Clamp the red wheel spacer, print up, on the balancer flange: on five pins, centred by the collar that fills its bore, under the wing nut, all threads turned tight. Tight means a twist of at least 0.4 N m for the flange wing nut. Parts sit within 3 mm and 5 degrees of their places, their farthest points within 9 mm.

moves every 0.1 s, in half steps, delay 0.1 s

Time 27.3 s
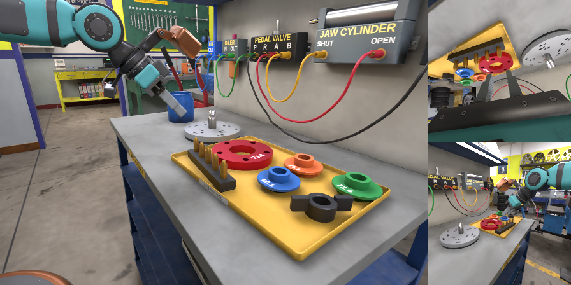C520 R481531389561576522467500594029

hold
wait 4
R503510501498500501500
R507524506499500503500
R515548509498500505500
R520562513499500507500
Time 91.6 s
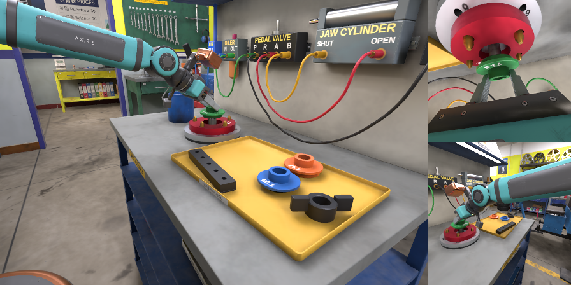C520 R501542449564564543444500583043

R499528498
R499520498
R499518498
R497510499
hold
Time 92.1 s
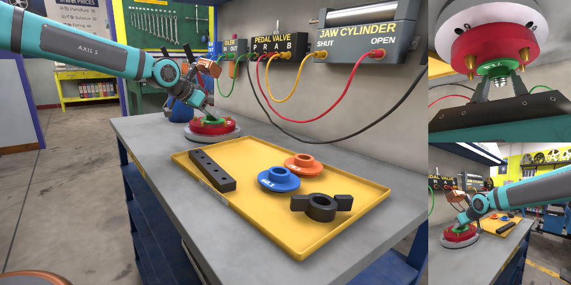C520 R501548449564564543444500583043

hold
R499502498
hold
hold
R499500498
R499496498500500500514
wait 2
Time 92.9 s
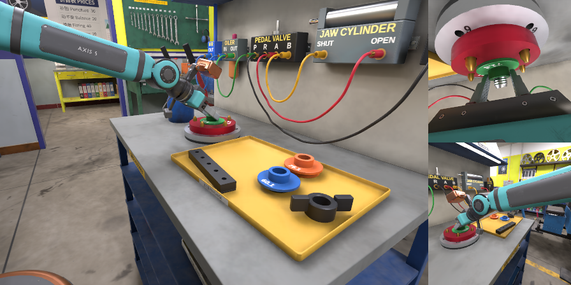C520 R501548449564564543444500583057

hold
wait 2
R497482497
R495464493
R493438483499502503500
R494422470497504503500
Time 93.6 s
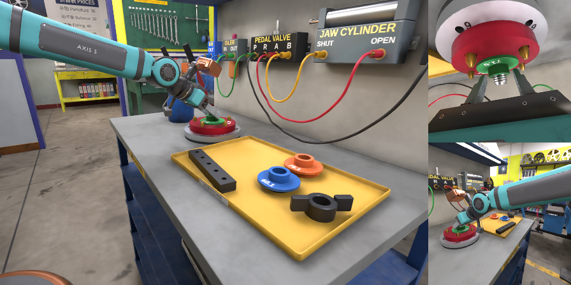C520 R501544448564564543444500583057

R504418447495510509500
R516430422492514512515
R532458399490518517500
R543486381489522522500
R552508371488524524500
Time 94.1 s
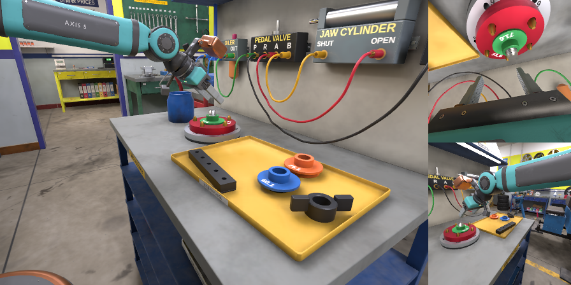C520 R504531433561571534452500588072

R555518368489526526500
R555522368489524526500
R555524368489526526500
R553522369489526526500
R553522369490526528500
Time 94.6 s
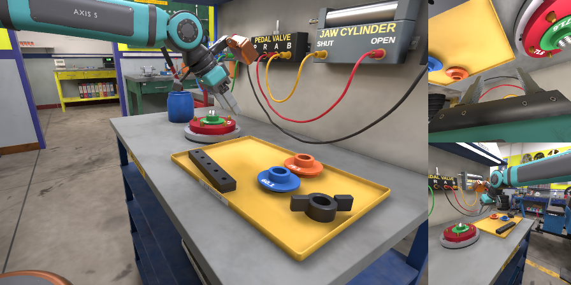C520 R516535405551584517469499595072

R553522369492524527500
R554524371492524529500
R554522371494526528500
R554522371494526528500
R552522371496526527500
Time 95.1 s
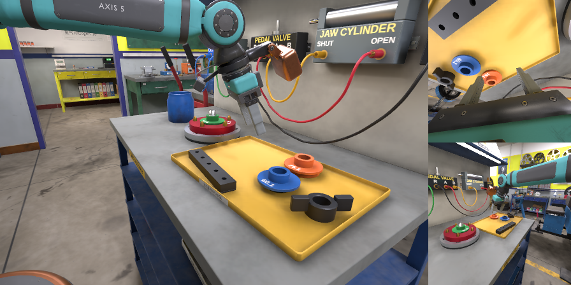C520 R528540377533594505488499599072

R552522371496524527500
R552520373499524529500
R552520373499524529500
R550520378500524528500
R545518387502524525500
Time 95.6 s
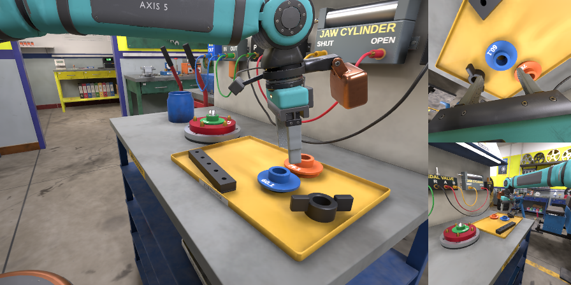C520 R540545349512599500506499600072

R536514412501518519500
R523508439501512513500
R510502470499506507500
hold
hold
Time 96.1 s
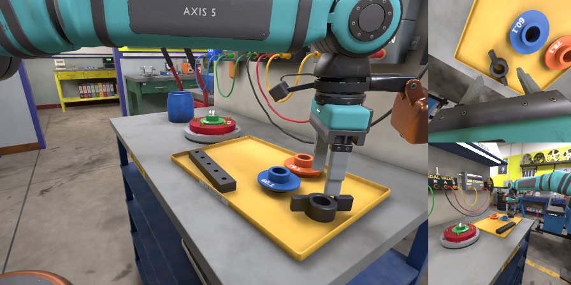C520 R547548334500600500518500598072

R498496501500500500500
hold
R498498501
R499510503
R499522503
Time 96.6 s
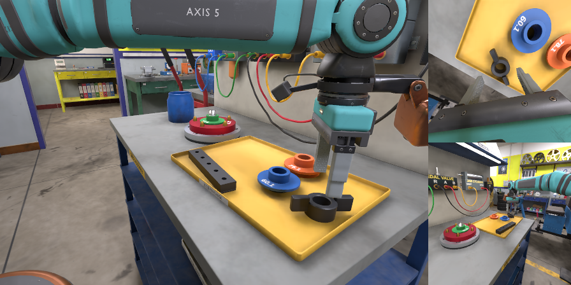C520 R547548334500600500518500598072

R499538503
R498546501
R496544501
R498536501
R496520501
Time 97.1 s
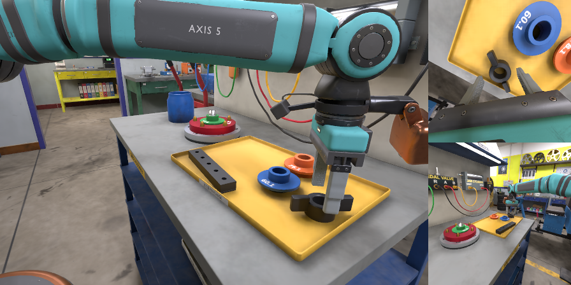C520 R547557334500600500518500598072

hold
hold
hold
R498498501500500500460
R498498501500500500460
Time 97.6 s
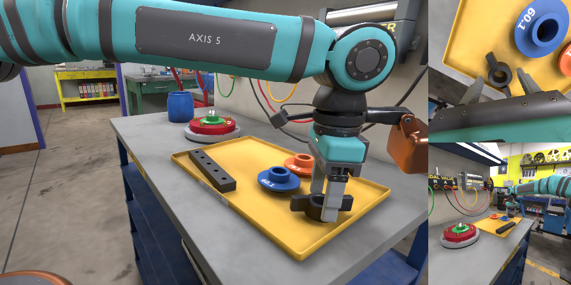C520 R547559334500600500518500598069

R498496501500500500460
R498496501500500500460
R498496501500500500490
R496496501500500500490
R496496501500500500490
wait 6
R497496503
hold
hold
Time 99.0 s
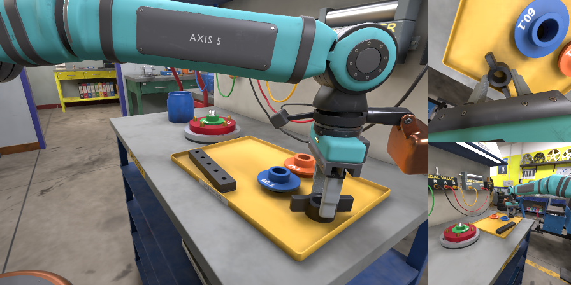C520 R547559334500600500518500598049

hold
R496482501
R493464505
R477446518
R456436535
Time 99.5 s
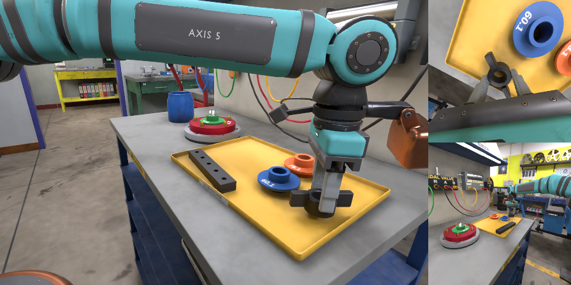C520 R546554335500600500518500598049

R429442554500498500500
R413454567
R400468579
R395474583500498500500
R394478586
